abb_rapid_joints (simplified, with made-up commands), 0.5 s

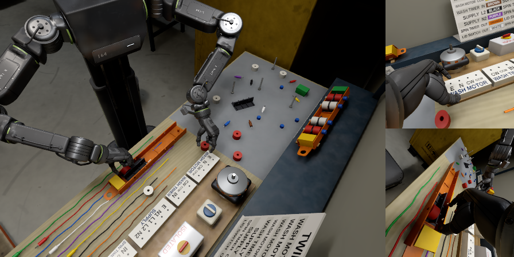R joints 56 62 -80 107 95 -43 -69, 457 -185 934, 28 1 -96, -11 99 -2, 33, tips 12 8 105, 12 71 106, 5 36 62, -8 34 55, -18 33 50. L joints 79 41 -112 106 16 -51 131, 563 105 952, 23 -43 -87, -94 -34 -7, 26, tips 13 -13 104, 13 -68 105, 5 -36 61, -8 -34 55, -18 -33 49. Torso joints 826. Base. Camera 962 -238 1748, -50 35 -79, 57 82 1
T_ROB_R: MoveAbsJ [56.1,61.6,-80.4,106.8,94.6,-42.6,-69.4], v10, fine, tool0;
T_ROB_R: g_MoveTo 33.1;
T_ROB_R: Set_thumb [12.2,7.9,104.9];
T_ROB_R: Set_index [12.3,70.6,105.5];
T_ROB_R: Set_middle [5.0,36.5,62.1];
T_ROB_R: Set_ring [-8.4,34.0,55.4];
T_ROB_R: Set_little [-18.3,33.0,50.1];
T_ROB_L: MoveAbsJ [78.6,41.3,-111.7,105.7,15.6,-51.3,131.1], v10, fine, tool0;
T_ROB_L: g_MoveTo 26.5;
T_ROB_L: Set_thumb [13.0,-13.1,104.1];
T_ROB_L: Set_index [13.0,-67.9,105.2];
T_ROB_L: Set_middle [5.2,-36.5,61.5];
T_ROB_L: Set_ring [-8.3,-33.9,54.6];
T_ROB_L: Set_little [-17.7,-33.0,49.4];
Set_torso [825.8];
Set_base [0.0,0.0,0.0];

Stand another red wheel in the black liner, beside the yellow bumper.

T_ROB_R: MoveAbsJ [57.4,56.0,-76.9,91.3,110.3,-48.4,-61.8], v150, fine, tool0;
T_ROB_R: g_MoveTo 33.4;
T_ROB_R: Set_thumb [12.0,8.1,104.9];
T_ROB_R: Set_index [12.4,70.8,105.5];
T_ROB_R: Set_middle [5.0,36.7,61.7];
T_ROB_R: Set_ring [-8.5,33.7,55.4];
T_ROB_R: Set_little [-17.3,32.6,49.4];
T_ROB_L: MoveAbsJ [68.8,56.2,-104.9,92.6,2.6,-24.9,144.3], v300, fine, tool0;
T_ROB_L: g_MoveTo 33.0;
T_ROB_L: Set_thumb [12.6,-8.9,104.5];
T_ROB_L: Set_index [12.7,-70.9,105.2];
T_ROB_L: Set_middle [5.5,-36.5,62.8];
T_ROB_L: Set_ring [-8.4,-33.9,56.3];
T_ROB_L: Set_little [-17.5,-33.0,50.8];
Set_base [0.0,-0.1,0.0];
